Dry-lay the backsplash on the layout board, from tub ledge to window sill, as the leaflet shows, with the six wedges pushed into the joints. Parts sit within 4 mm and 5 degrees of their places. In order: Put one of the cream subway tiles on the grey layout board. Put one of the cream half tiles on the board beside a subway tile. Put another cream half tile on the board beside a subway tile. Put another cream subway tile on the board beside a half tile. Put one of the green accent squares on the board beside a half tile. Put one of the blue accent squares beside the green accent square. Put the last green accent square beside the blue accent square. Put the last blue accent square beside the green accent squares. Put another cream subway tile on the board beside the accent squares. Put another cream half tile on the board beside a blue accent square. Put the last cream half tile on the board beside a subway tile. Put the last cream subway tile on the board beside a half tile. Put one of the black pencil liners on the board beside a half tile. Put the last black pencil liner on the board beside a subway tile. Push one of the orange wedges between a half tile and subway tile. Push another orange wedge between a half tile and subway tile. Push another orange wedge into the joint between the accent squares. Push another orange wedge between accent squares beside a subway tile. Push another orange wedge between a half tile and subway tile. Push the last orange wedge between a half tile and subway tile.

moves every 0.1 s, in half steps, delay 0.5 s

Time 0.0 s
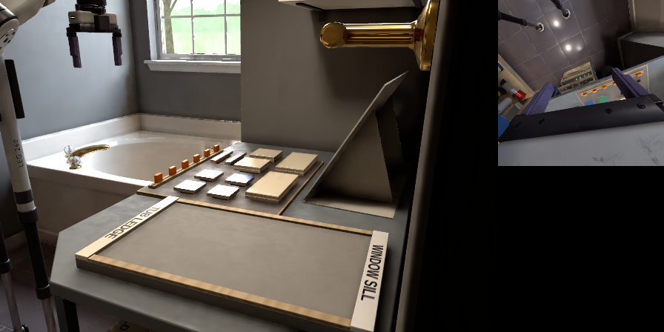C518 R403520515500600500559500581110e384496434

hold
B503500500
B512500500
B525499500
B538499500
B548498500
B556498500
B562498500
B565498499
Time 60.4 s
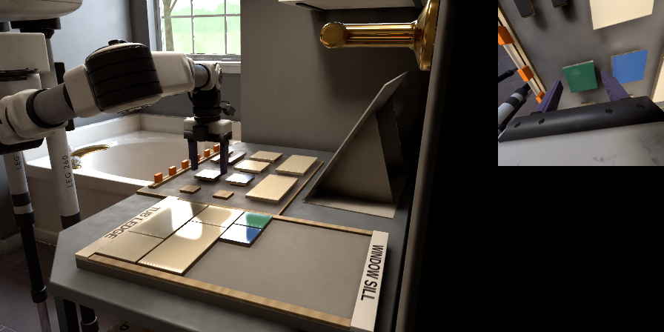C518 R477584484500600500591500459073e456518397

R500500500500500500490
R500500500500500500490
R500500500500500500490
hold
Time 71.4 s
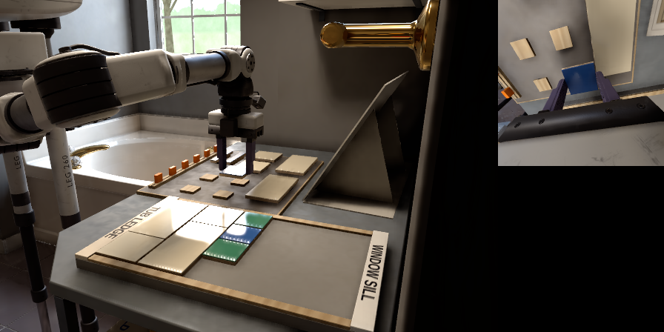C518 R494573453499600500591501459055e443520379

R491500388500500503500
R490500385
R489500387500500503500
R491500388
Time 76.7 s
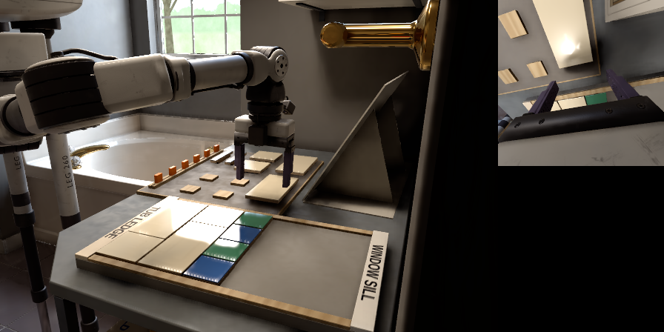C518 R510573441499600500591501459091e444521380

R502508501
hold
hold
hold
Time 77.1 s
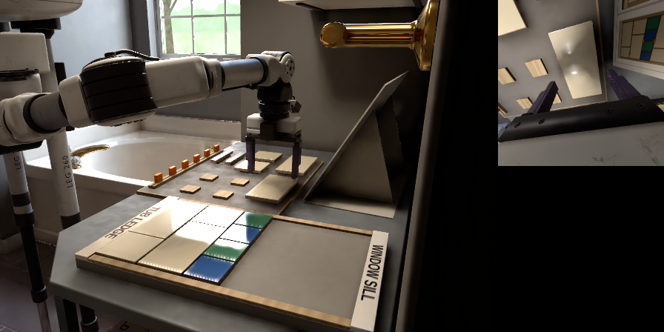C518 R516577459500600499591500459094e455522393

hold
hold
R500508500
R500516500
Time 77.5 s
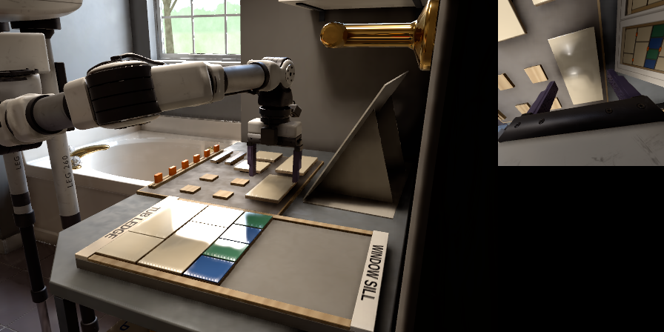C518 R516579460500600499591499459094e456523394

R500522500
R500522500500500500487
R500516500
R500510500
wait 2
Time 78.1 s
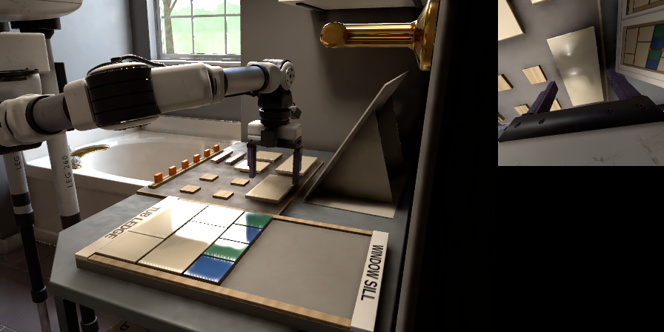C518 R516581460501600499591499459094e456524394

R500500500500500500460
R500500500500500500460
R500500500500500500490
R500500500500500500490
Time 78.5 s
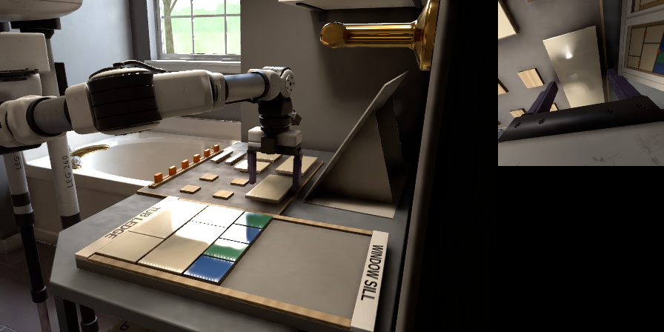C518 R516584460501600499591499459094e456526393

R500500500500500500490
hold
hold
hold
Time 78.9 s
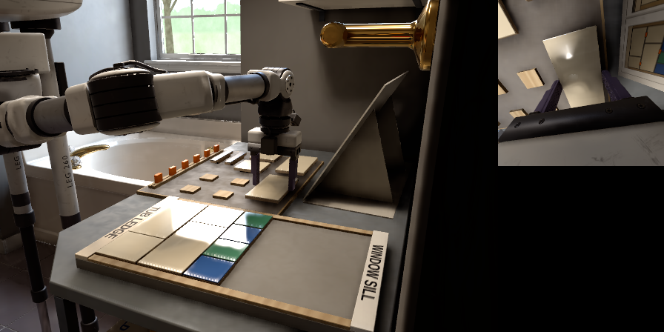C518 R516584460501600499591499459076e456526393

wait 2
R500484500
R498468496
R496452478
R493446451502500501500
R489460421
R487482400500500503500
R488496389499500504500
R491498388501500506500
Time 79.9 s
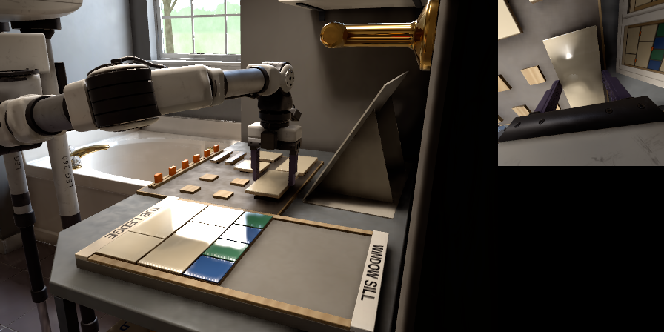C518 R516580460501600499591499459076e456524393

R497498387
R502500386500498503500
R507500387500498503500
R509502391500500503500
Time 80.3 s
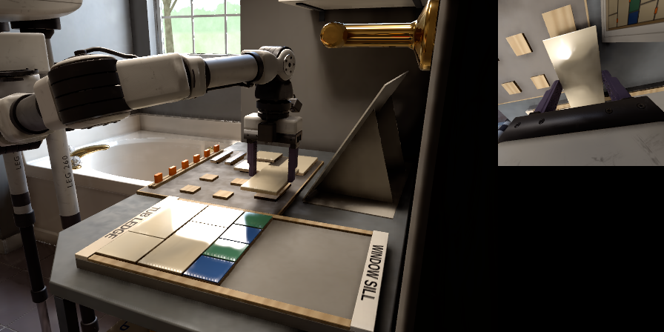C518 R513573442499600500591501459076e448521384

R508510398500500503500
R509518411
R507526441
R502526472
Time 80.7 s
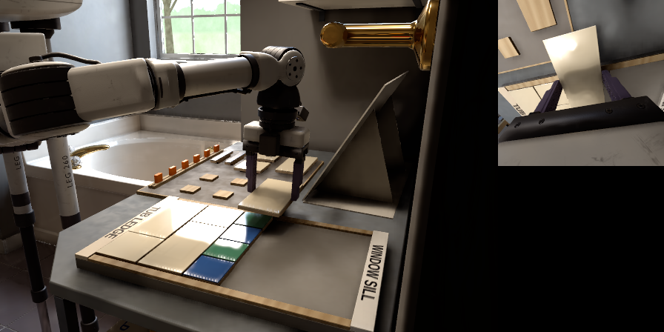C518 R513573418496600501592504460076e437523374

R501516491
R501506498
hold
hold
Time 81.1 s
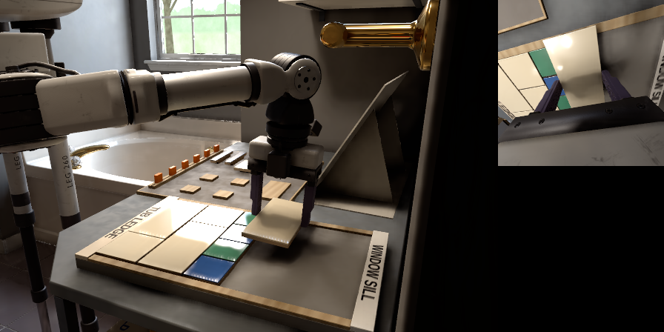C518 R514576397495600502591506460076e432525369

hold
hold
hold
R500502500
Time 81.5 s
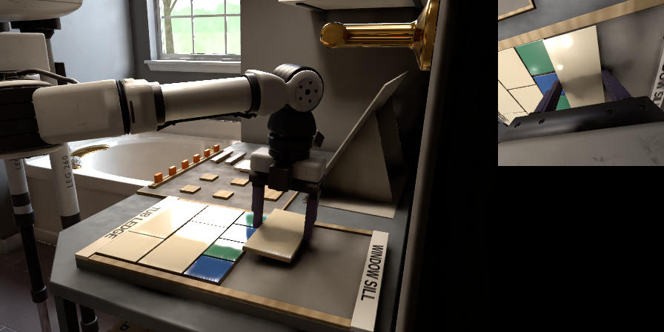C518 R514579395495600501592505460076e431527368

R500504500502500501500
R500508500
R500508500
R500508500
R499508502
R499506502
R500504503
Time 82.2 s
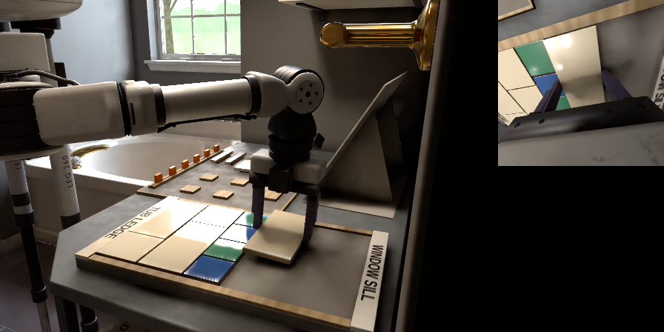C518 R514580395494600502591506460076e431528368

R502504501500500500510
R500502500500500500507
hold
hold
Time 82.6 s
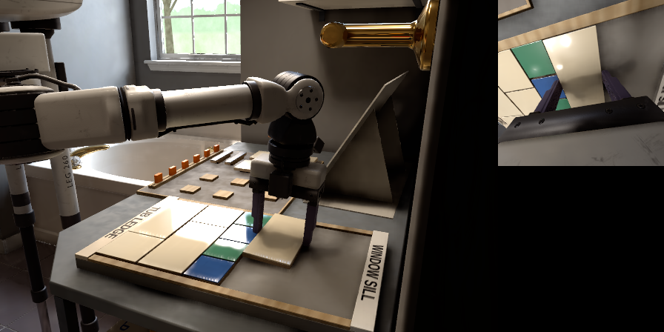C518 R514582395494600502591506460076e432529368

hold
hold
hold
hold
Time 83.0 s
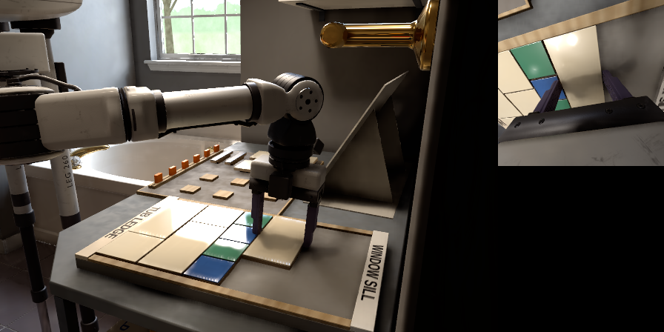C518 R514583395495600502591506460084e432529368

R500488500
R499472504500500500503
R498458523
R495454548498500499500
R493468576
R490484594498500499504
R489496602
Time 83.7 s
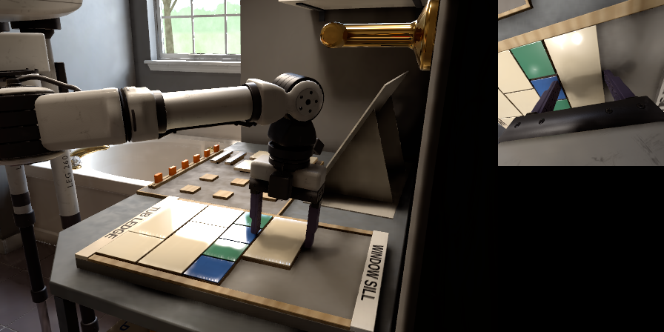C518 R514582395494600502591506460083e432529368

R489498605501500498500
R489500605501500498500
R488500604500500497500
R488500604
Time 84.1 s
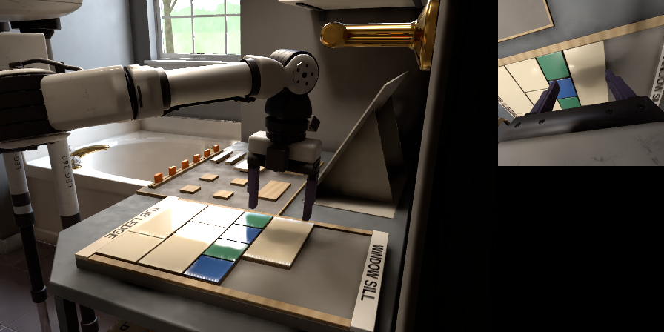C518 R513574407495600501591505460087e435523372

R489500605501502498503
R489500605
R490500604500500497504e543500550
R490500604
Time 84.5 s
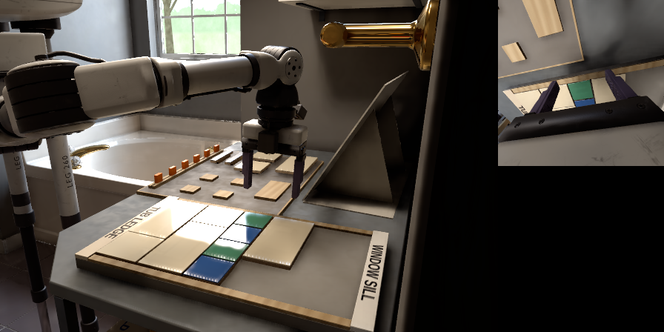C518 R511573430496600501592504460087e441521378

R489500605
R489500605
R489500605500500497500
R489502602
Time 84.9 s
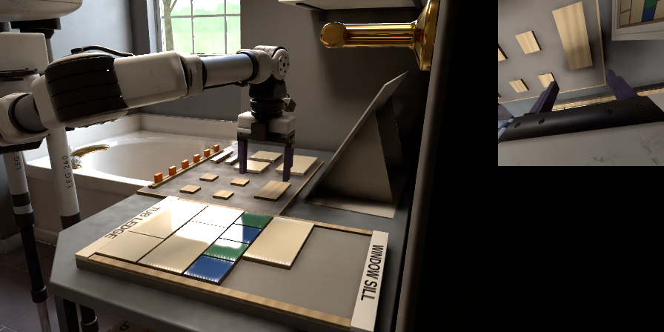C518 R510573450498600501591503459090e448520385

R490504601500500497503
R490510594
R491518582
R493524554
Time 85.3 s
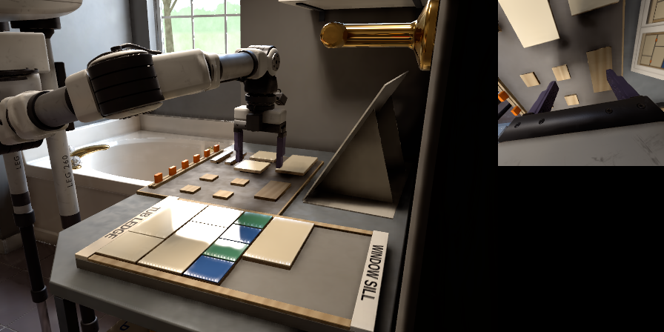C518 R508573472499600501591501459091e457520398

R497524525
R500514507
R502506501
R500502500
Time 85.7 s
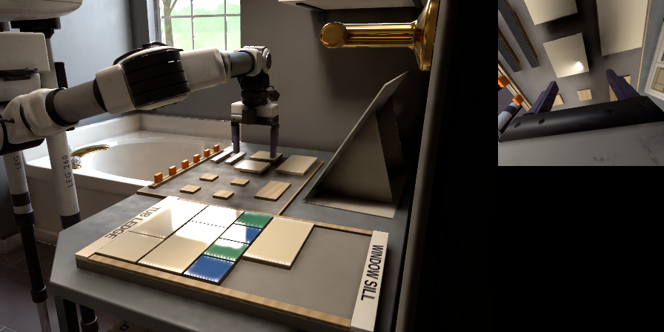C518 R506574494501600500591499459094e464519414

hold
hold
hold
hold
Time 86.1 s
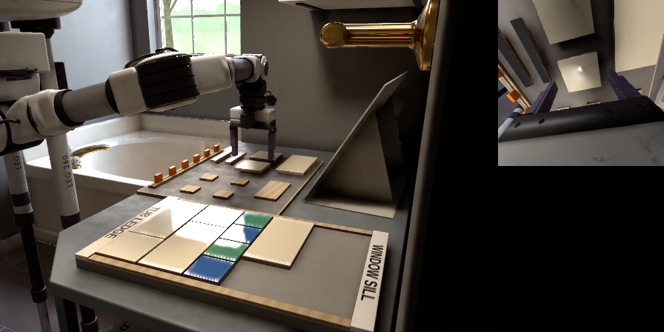C518 R505579501501600500591499459094e467521420

R500508500
R500516500
R500522500
R500522500500500500486
R500516500
R500510500
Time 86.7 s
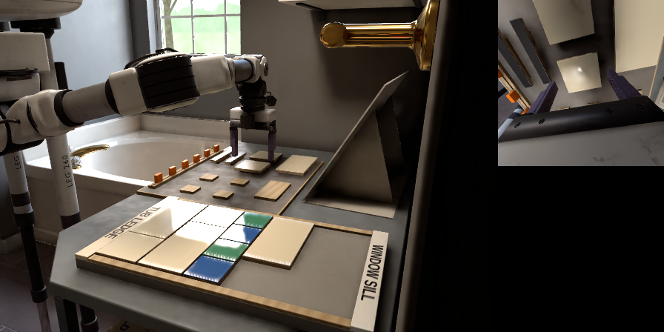C518 R505579501501600500591499459094e467521420

hold
hold
R500500500500500500460
R500500500500500500460
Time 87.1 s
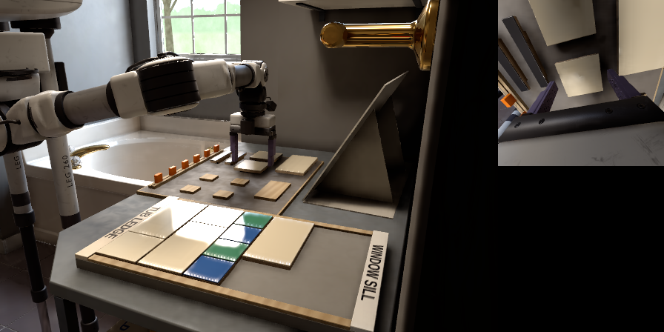C518 R505583501501600500591499459094e467523419

R500500500500500500490
R500500500500500500490
R500500500500500500490
hold
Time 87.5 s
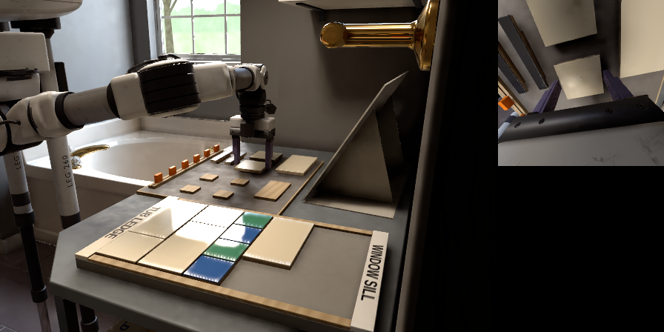C518 R505584501501600500591499459080e467524419

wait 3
R500486500
R501470496
R501452478
R500446456
R500462427
R499482404500500503500
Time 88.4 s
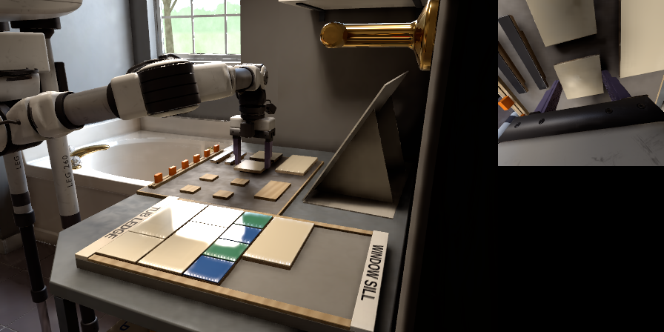C518 R505584501501600500591499459076e467524419

R499494394
R499498391
R499500391
R501500391
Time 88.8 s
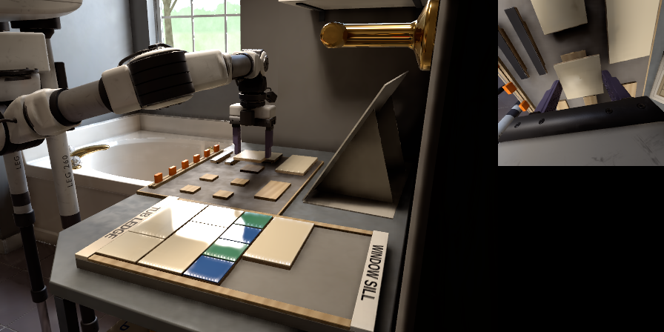C518 R505574492501600500591499459076e463519412

R501498391500500503500
R499498391
R499500391
R501500391499498502500
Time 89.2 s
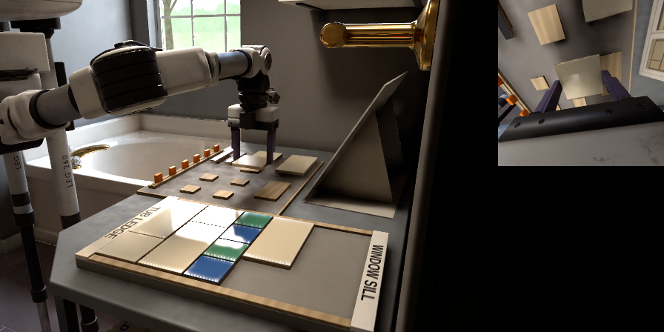C518 R504573472500600501591500459076e457519398

R501500391
R500500392500500503500
R499500391
R499500391
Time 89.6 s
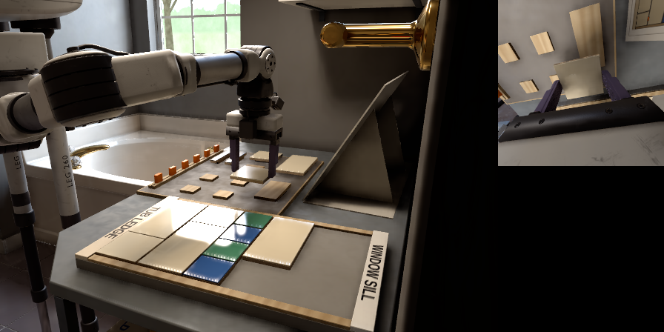C518 R504573449499600501591502459076e446520383

R501500391
R501500391499500502500
R499500391500500503500
R499500391
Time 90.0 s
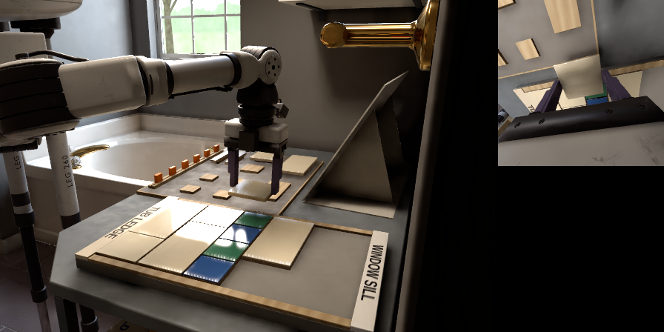C518 R504573425497600501591503460076e435522372

R501500391
R502502394499498502500
R501510402
R500520414
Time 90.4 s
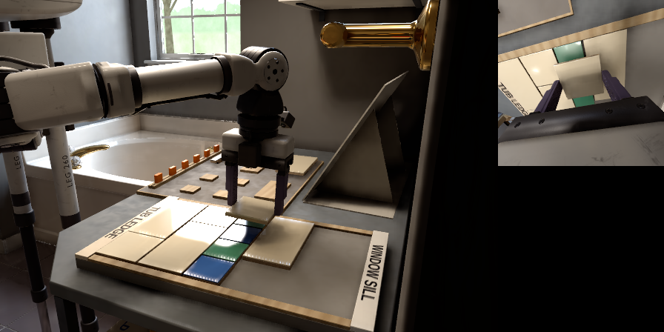C518 R503573402496600501591504460076e425524365

R500526444500500500500
R500526476
R500516493
hold
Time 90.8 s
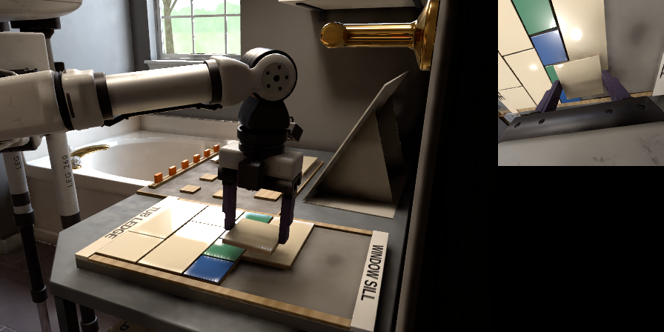C518 R503574379495600502592506461076e419525361

R500500500
hold
hold
hold
